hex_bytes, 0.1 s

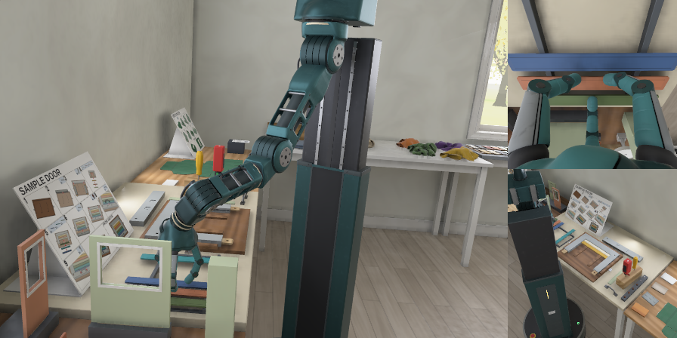R -156 536 977, 0 100 0, 85 0 -53, 41, tips 0 -29 152, 25 14 152, -25 15 152. Base. Camera 1379, 2 24 97, 100 -7 0

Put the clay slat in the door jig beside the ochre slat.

80D800840800800800B89800800800800800800800800800800800800
